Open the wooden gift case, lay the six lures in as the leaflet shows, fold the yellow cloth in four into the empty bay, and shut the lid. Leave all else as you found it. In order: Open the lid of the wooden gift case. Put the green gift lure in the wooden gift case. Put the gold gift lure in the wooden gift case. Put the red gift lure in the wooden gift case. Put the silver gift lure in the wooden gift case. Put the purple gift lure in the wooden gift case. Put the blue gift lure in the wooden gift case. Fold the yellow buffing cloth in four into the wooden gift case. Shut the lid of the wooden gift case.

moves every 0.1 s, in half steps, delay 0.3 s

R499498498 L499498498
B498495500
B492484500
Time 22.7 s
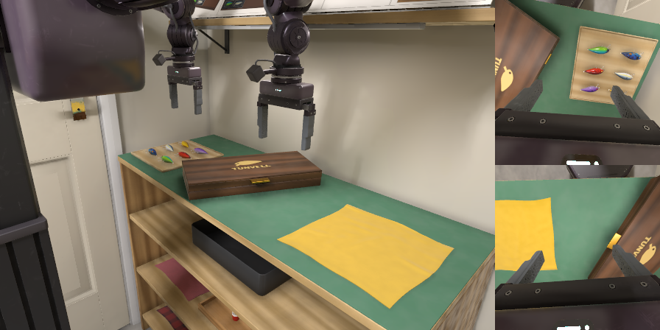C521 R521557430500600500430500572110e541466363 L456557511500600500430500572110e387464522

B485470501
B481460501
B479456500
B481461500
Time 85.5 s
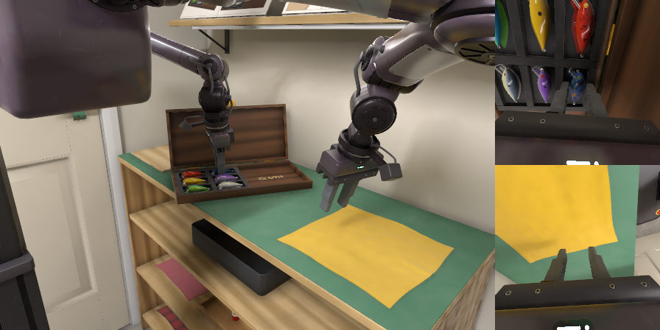C521 R544582402487596527410500457034e544492313 L483596485505599511473491596027e414497495

hold
hold
hold
hold
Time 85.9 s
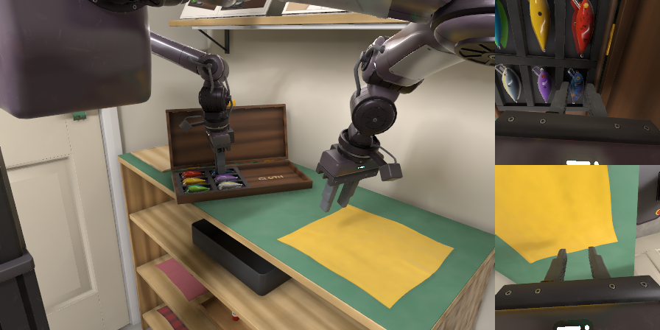C521 R544582402487596527410500457034e544492313 L483596485505599511474491596027e414497495

hold
hold
hold
hold
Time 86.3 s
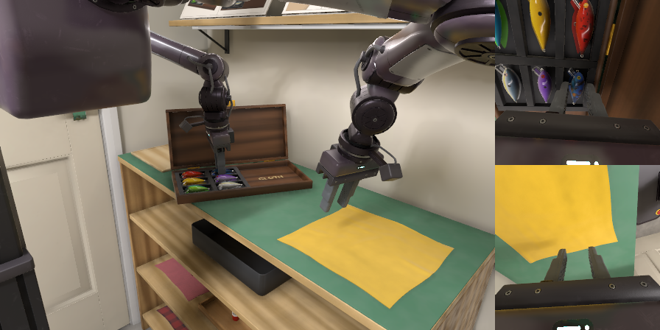C521 R544582402487596527410500457034e544492313 L483596485505599511474491596027e414497494

hold
hold
Le502512496
Le492528494
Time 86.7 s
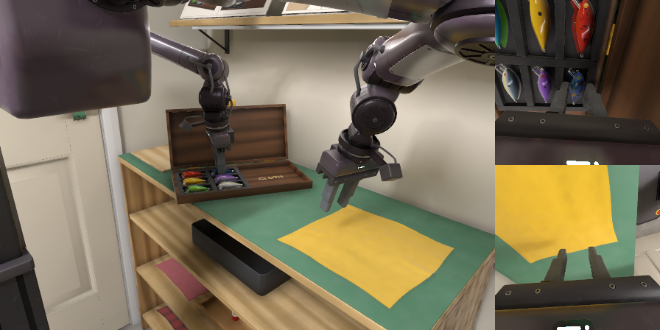C521 R544582402487596527410500457034e544492313 L483596485505599511474491596027e414497494

Le491534492
Le492534491
R495500507501498502500 L499488496500498497506e489526493
R482502528502494509500 L499452493502496496500e490494503
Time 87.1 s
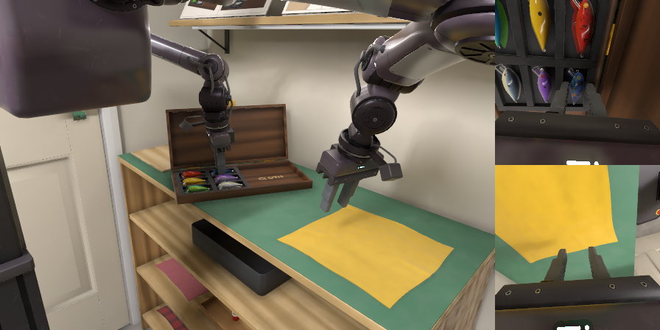C521 R544582402487596527410500457034e544492313 L483596485505599511474491596027e413499494

R472504547503488516500 L498426491507494489500e483472511
R469504553503486516500 L500440487515484474500
R469506550503486510500 L502464480523476462500
R472506547503486503500 L500474476526472457500
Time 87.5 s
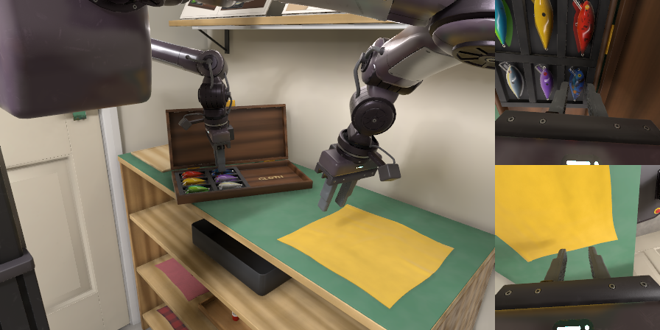C521 R542582404484595527411498455034e544493315 L483591484507599512472491596028e410503494

R474508543500488497500 L501476473525470452500
R477508541499488490500 L505476472522470452500
R480508535498488486500e506504550 L505476472518470453500e477504498
R484508527498490486500 L505480472513472457500e497482508
